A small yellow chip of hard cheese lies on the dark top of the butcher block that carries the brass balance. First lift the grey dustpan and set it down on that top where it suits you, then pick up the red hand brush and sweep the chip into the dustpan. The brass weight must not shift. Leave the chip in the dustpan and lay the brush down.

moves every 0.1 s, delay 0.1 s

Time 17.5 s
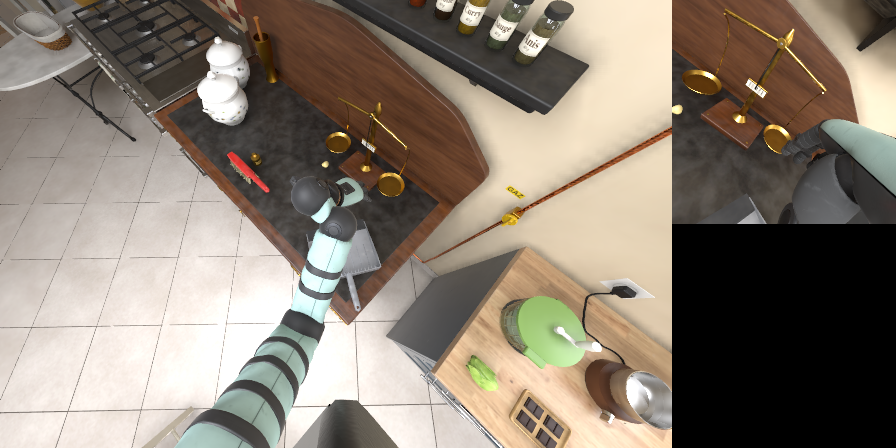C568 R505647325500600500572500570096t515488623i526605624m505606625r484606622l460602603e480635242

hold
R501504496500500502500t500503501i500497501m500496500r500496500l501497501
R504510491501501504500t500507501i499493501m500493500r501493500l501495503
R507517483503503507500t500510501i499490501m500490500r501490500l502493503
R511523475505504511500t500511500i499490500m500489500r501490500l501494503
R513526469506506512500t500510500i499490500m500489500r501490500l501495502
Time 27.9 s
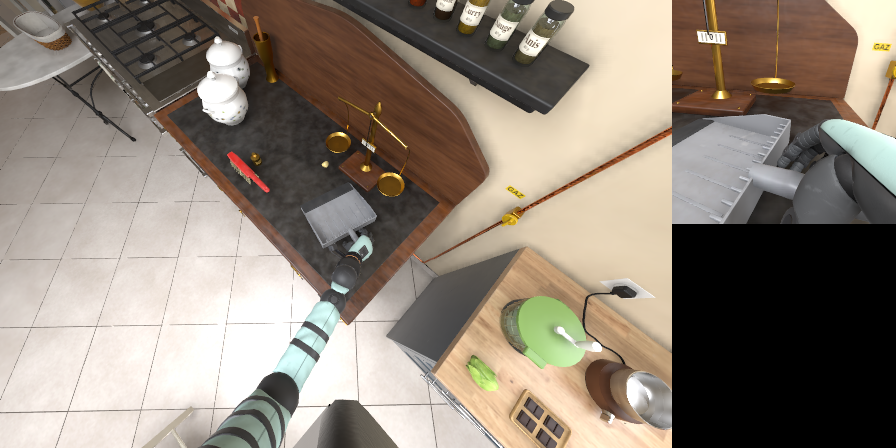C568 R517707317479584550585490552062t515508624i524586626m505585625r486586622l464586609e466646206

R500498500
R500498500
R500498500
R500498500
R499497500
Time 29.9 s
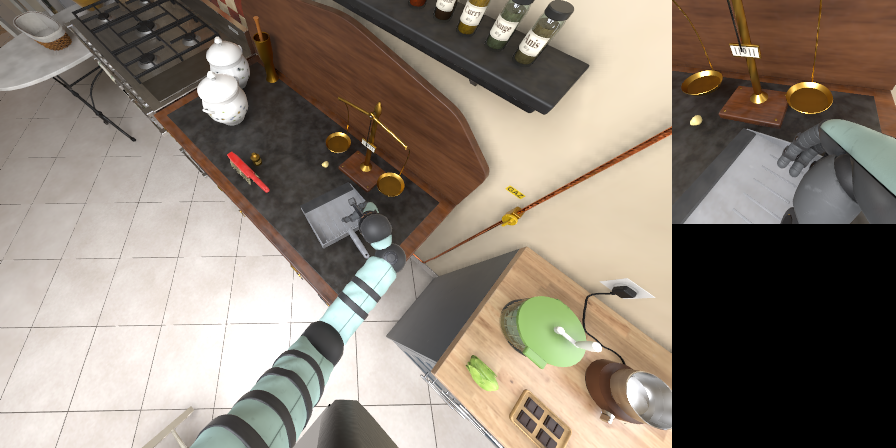C568 R514677329444581520570532564062t515508624i524585626m505585625r486586622l464586609e491637233

hold
hold
hold
hold
B499504500
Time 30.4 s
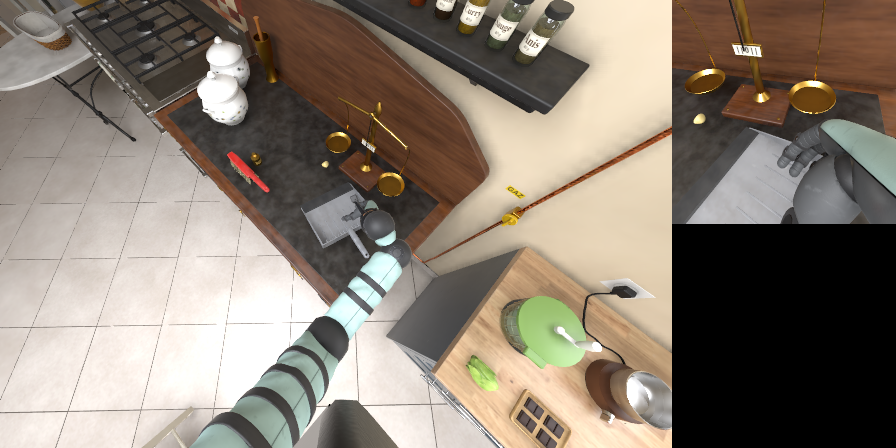C568 R514676330443580518568534564062t515508624i524585626m505585625r486586622l464586609e494635235

B496511500
B494521500
B491529500
B489537499
B486544499
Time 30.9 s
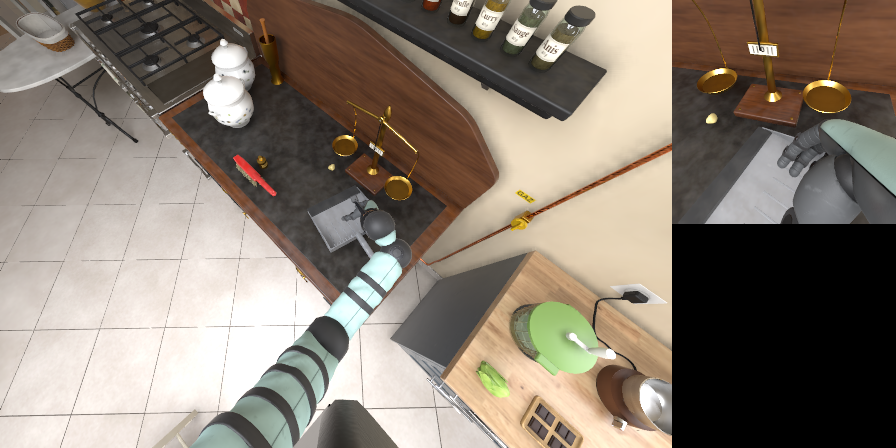C569 R513679333442580518567534566062t515508624i524585626m505585625r486586622l464586609e496638237

B484550500
B483555500
B482560499
B481562499
B480564499
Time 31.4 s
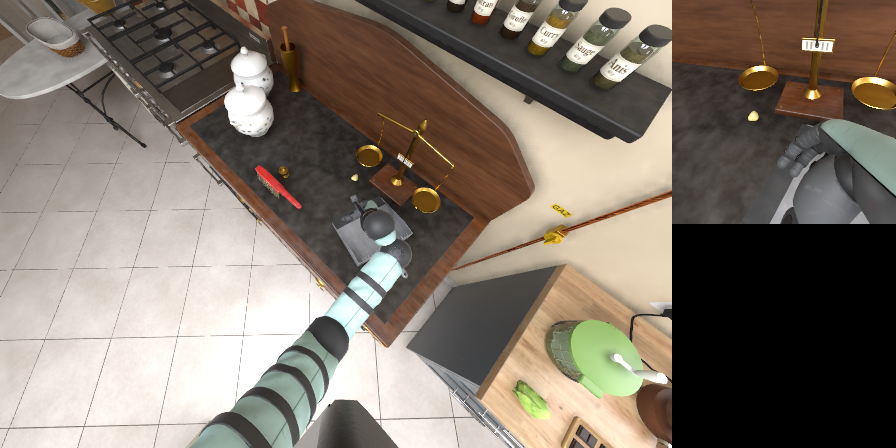C569 R507679330442580518567534566062t515508624i524585626m505585625r486586622l464586609e489637236

B480564499
B480564499
B481562500
B482559500
B483555499
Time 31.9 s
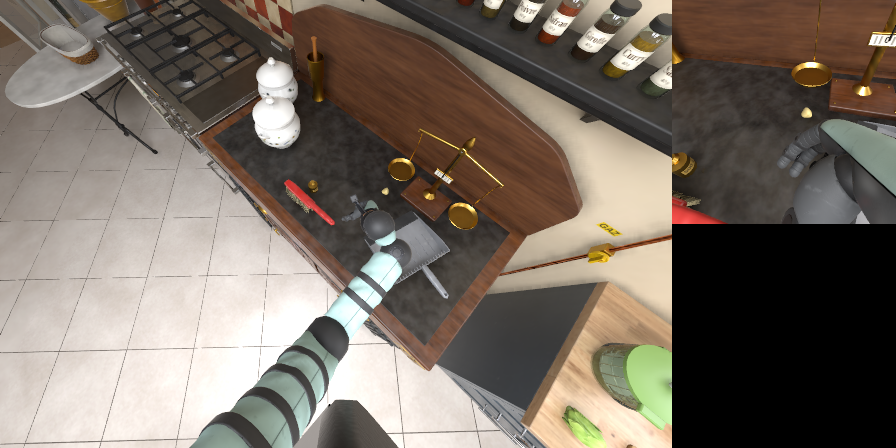C569 R502680331442580518567534566062t515508624i524585626m505585625r486586622l464586609e483638237

B485550499
B486544500
B488537500
R500500499 B491529499
B494520499
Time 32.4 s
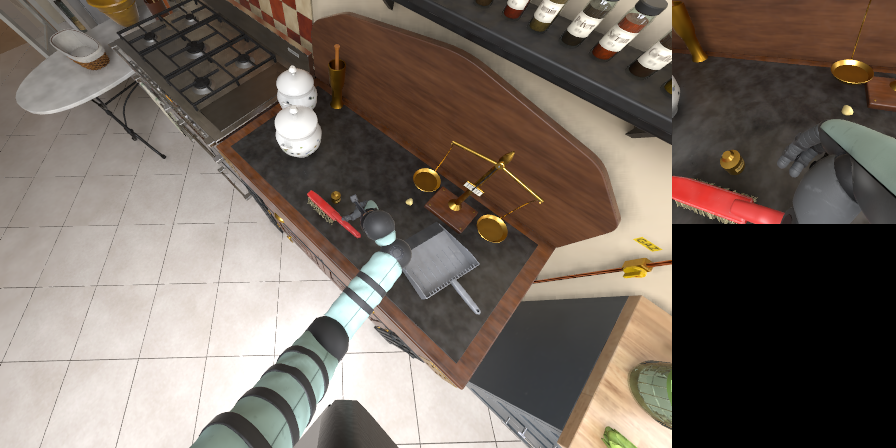C569 R513675329442580518567534566062t515508624i524585626m505585625r486586622l464586609e494633234

B497512500
hold
hold
hold
hold
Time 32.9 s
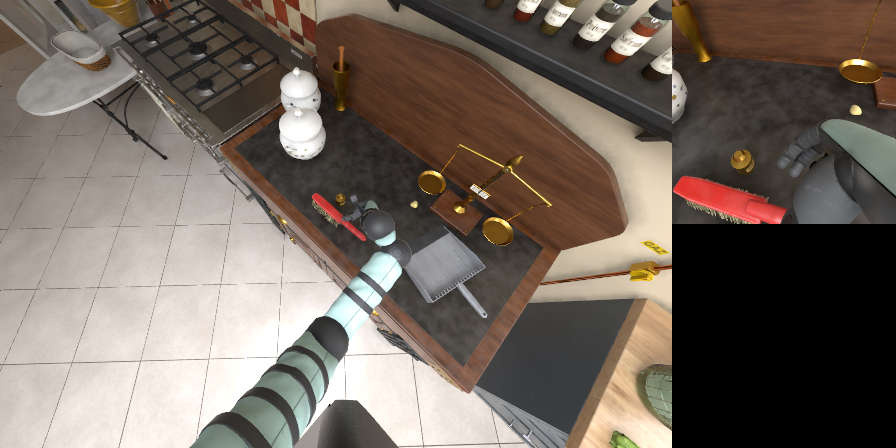C569 R512675326442580518568534565062t515508624i524585626m505585625r486586622l464586609e492633232

hold
R499508499501500499500t500503500i500499500m500498500r500498500l501497500
R498517499t500505500i500496500m500495500r500495500l501494500
R495524498502499498500t500505500m500495500l501494500
R496527498503499497500t500505500i500496500m500495500r500495500l501494500
R495530497t500504500i500496500m500495500r500495500l501494500
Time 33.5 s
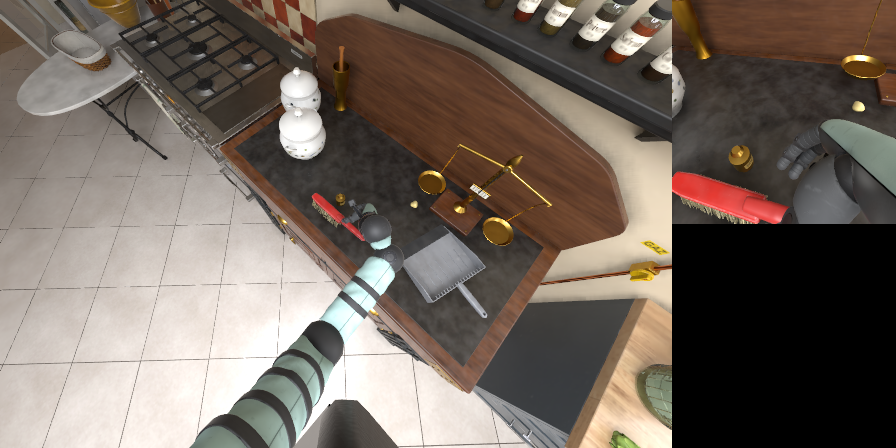C569 R511683326444580520568531566053t515513624i524582626m505581625r486581622l465580609e486636227

R496528498502500498500t500504500i500495500m500495500r500495500l501494500
R496524498502500498500t500504500i500495500m500495500r500495500l501495500
R496521496501500498500t500504500i499494500m500495500r500495500l501495500
R497517497t500504500i499494500m500495500r500495500l501495500
R497514497t500504500i499494500m500495500r500494500l501495500
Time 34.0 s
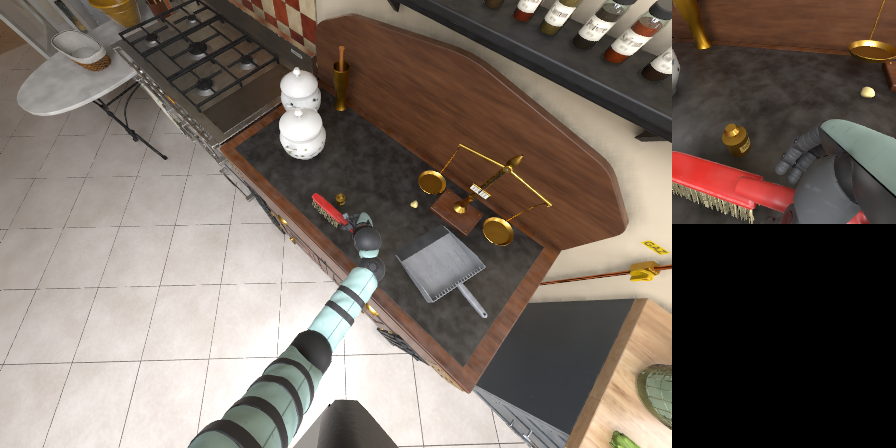C569 R509695325446581521568528567041t515518624i523575626m505574625r487574622l467572609e482639224

R498512498t500504500i499494500m500495500r500494500l501495500
R498510498t500504500i499493500m500495500r501494500l501495500
R498506499t500504500i499493500m500495500r501494500l501496500
R499502499t500504500i499493500m500495500r501494500l501496500
Rt500505500i499493500m500495500r501494500l501496500
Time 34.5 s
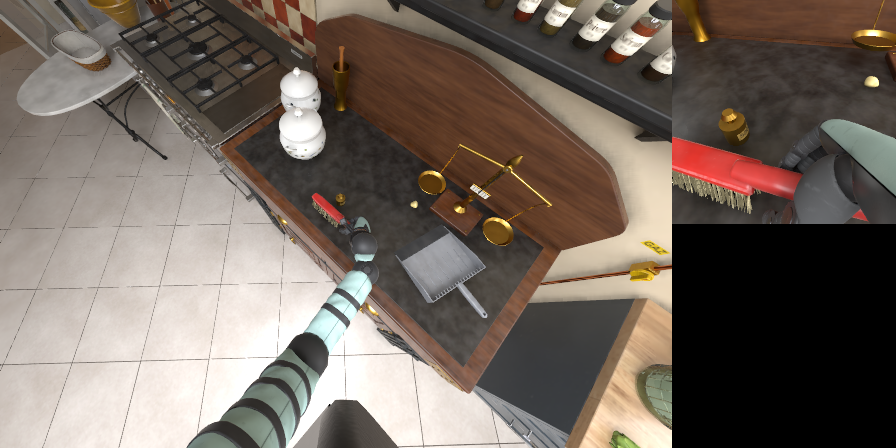C569 R508701323446582521569528567026t515524624i522565626m505566625r488565622l468564609e481639223

Rt500505500i499493499m500495500r501494500l501496500
Rt500505500i499492499m500495500r501494500l501496500
Rt500505500i499493500m500495500r501494500l501495500
Rt499500500i500499500m500495500r501494500l501495500
Ri500500499m500495500r500495499l501495500
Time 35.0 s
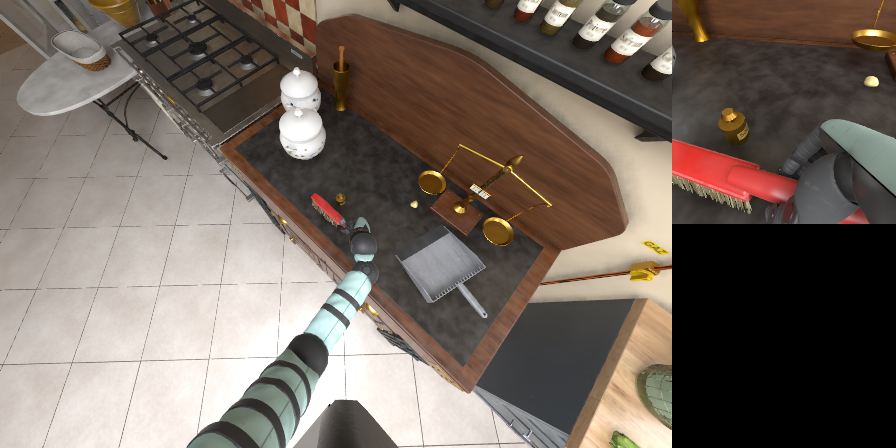C569 R508701323446582521569528567012t515530625i521556626m505558626r488556622l470558609e481639223

Rm500494500l501496500
Rt501510498i499492498m500499499r500496500l501495500
Rt503525492i499484495m500496497
R500499500t505537483i498477490m500494495
R500493500t505537481i498474487m500493495l500497499
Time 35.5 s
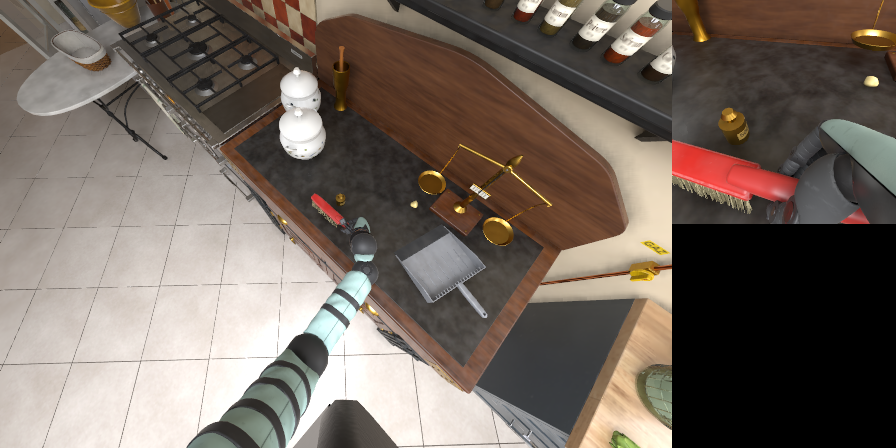C569 R508701323446582521569528567003t515535624i521556626m505551624r489549622l471550609e481639223

R500485501t505535482i498473487m500495497l500496499
R501476501r500499500l500497499
R501468501m500498500l500498499
R501467500l499499500
R500470500
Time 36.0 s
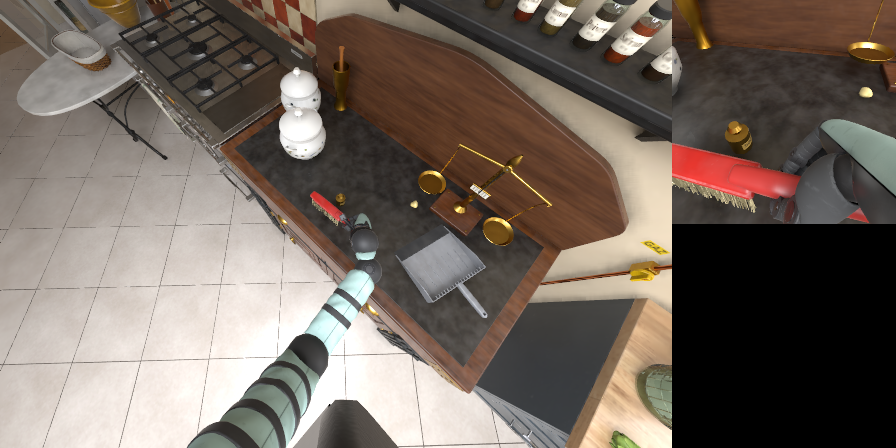C569 R508692323447582521569527567000t514537623i521555626m505546621r489548622l472548609e481639222

R500478500
R500487501i498473487l499498499
R500494500t506533483l499497499
Rl499498499
R501499501501500501500l499500500
